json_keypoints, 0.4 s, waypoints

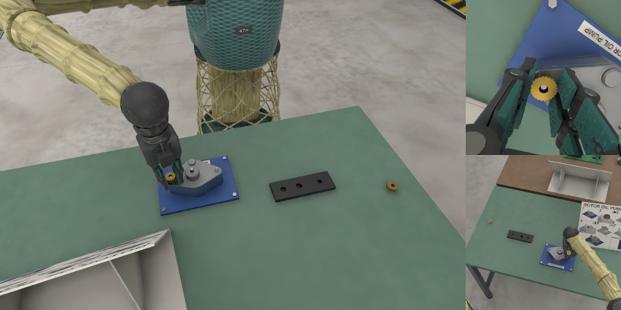R 745 -260 81, 1 1 -100, -38 93 0, 25. Camera 1170 -133 664, -63 5 -78, 11 99 -2
{"arm": {"points": [743.5, -260.3, 201.3, 753.5, -280.6, 81.3, 736.5, -238.9, 81.3]}}

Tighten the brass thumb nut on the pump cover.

{"arm": {"points": [743.7, -260.8, 201.4, 750.6, -278.7, 81.4, 740.0, -241.8, 81.4]}}
